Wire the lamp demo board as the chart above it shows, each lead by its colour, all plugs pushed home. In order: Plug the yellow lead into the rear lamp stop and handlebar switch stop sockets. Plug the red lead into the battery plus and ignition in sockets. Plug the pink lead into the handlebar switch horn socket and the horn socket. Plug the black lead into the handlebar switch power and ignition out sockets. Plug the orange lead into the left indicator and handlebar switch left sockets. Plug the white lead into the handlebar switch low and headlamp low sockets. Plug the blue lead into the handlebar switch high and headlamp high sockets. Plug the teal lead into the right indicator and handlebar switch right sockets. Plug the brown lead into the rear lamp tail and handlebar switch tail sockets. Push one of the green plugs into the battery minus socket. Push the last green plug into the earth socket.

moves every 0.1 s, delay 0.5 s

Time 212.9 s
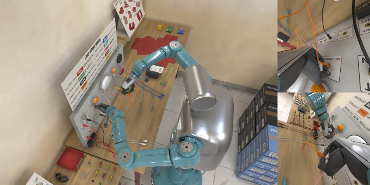C550 R481771473500600500412500452000t518536606i519556607m506545563e561717526 L429773448408501540472429435001t518465606i519444608m507454562e486750347

Lt500502500i500498500
Lt500503500i500498500
Lt500506500i499493500m500501502
Lt499507502i499492500m500502506
Lt499503500m500502507
Rt501512494i503486490 Lm500501507
Lm500500506
hold
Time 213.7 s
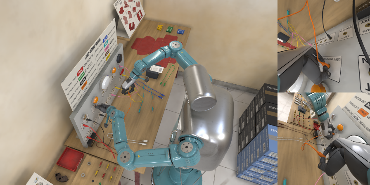C550 R481771473500600500412500452000t518536606i519556607m506545563e561717526 L429773448408501540472429435006t518469606i519441608m507454563e486750347

L503499500
L513496500
L526492499
L540489497
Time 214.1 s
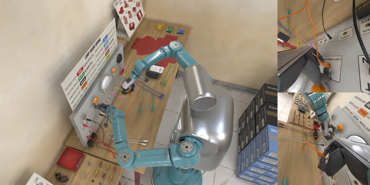C550 R481771473500600500412500452000t518536606i519556607m506545563e561717526 L429773448408501540472429435013t517473607i518434608m507457571e486750347

L550489495500502500500
L556493492500505500500
R501502501500499500500 L558497493500509500500
R507512503500494500500 L558502504500512500500
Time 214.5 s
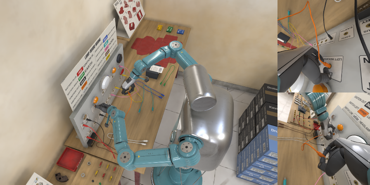C550 R481771473500600500412500452000t518536606i519556607m506545563e561717526 L433771448408501540471429435013t517473606i518433608m507456574e486751346

R514523506500488500500 L556505517500513500500
R516526508500485500500 L554507528500513500500
R514523506500486500500 L551507532500513500500
R508513503500492500500 L546506531500513500500
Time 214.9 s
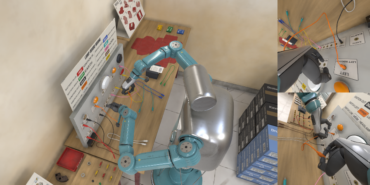C550 R481771473500600500413500452000t518536606i519556607m506545563e561717526 L455767446411500545468429437013t517473606i518433608m507456574e488754340

R503504501500497499500 L541505527500513500500
L532504521500511500500
L522503514500507500500
L511502507500504500500
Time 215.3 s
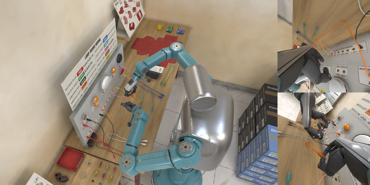C550 R486780476500600500422500437000t518536606i519556607m506545563e565723529 L479769455421500561457429444013t517473606i518433608m507456574e489758347

L504501503
hold
hold
hold
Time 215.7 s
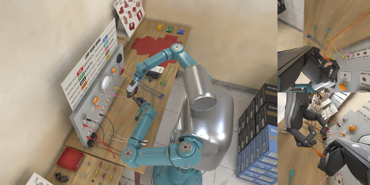C550 R488782476501600500426500433000t518536606i519556607m506545563e565724529 L495771466432500573448429452013t517473606i518433608m507456574e491759356

hold
L499500499
hold
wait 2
L495508506500500501500
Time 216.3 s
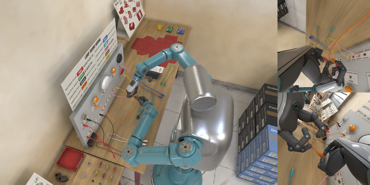C550 R488782476501600500425501433000t518536606i519556607m506545563e565724529 L497772467433500575447429453013t517473606i518433608m507456574e491759356

L490515512501499501500
L488516515502499502500
L488514515
L489510513501500501500
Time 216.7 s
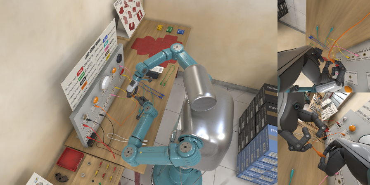C550 R488782476501600500425501433000t518536606i519556607m506545563e565724529 L497772467433500575447429453013t517473606i518433608m507456574e491759356

L491505510
L495501506
L498500502
hold
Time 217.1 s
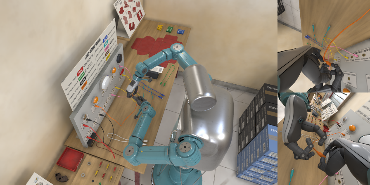C550 R488782476501600500425501433000t518536606i519556607m506545563e565724529 L492778473433497574449429451013t517473606i518433608m507456574e493762359

hold
Lt500495500i500505500
hold
Li500505500
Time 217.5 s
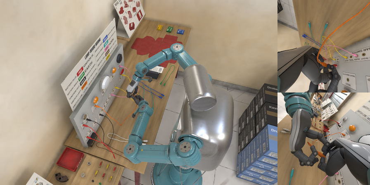C550 R488782476501600500425501433000t518536606i519556607m506545563e565724529 L490779476433497574450429451013t517473606i518433608m507456574e493762361

Li501506500
Lt500499500i501506500
Lt500498500i501506500
Lt500497500i500501499
Lt500500499i500501499
Lt501494496i501508495m500500499
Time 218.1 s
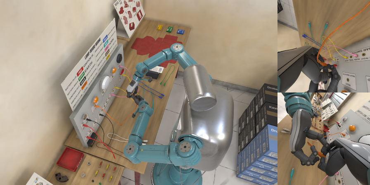C550 R488782476501600500425501433000t518536606i519556607m506545563e565724529 L490779476433497574449429451006t517468606i518438608m507456574e493762361

Lt502487493i503515491m500500497
Lt502482490i504519488
Lm500500497
Lt502482490i504519487m500500497
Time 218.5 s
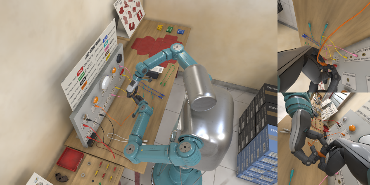C550 R487782476501600500425501433000t518536606i519556607m506545563e565724529 L490779476433497574449429451002t517466607i518442609m507456574e493762361

Lm500500497
Li504520486m500500497
hold
Lm500500497
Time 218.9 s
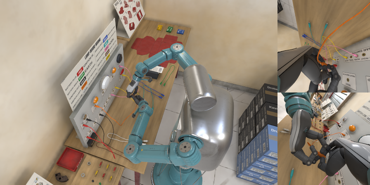C550 R487782476501600500425501433000t518536606i519556607m506545563e565724529 L490779476433497574449429451000t518465606i519444608m507456571e493762361

Rt500506498i501492495
Rt501500500i500499500 Lm500500497
Rt500499500i500501500
Rt500498500i500501500
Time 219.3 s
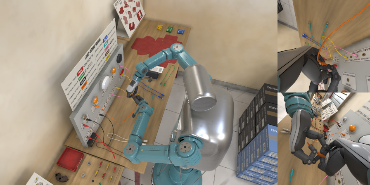C550 R487782476501600500425501433000t518536606i519556607m506545563e565724529 L490779476433497574449429451000t518465606i519444609m507456567e493762361

Rt500498500i500502500 Lm500499499
Rt500497501i500502499
Rt499493500i499508499m500499504
Rt500495500i499508500m500498507
Rt500497500i499506501m500498507
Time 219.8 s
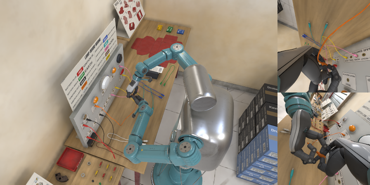C550 R487782476501600500425501433002t518535606i519559608m506545563e565724529 L490779476433497574449429451000t517465606i519444609m507456564e493762361

Rt500499500i500501501m500500506
Ri500499500m500501505
hold
R500492500
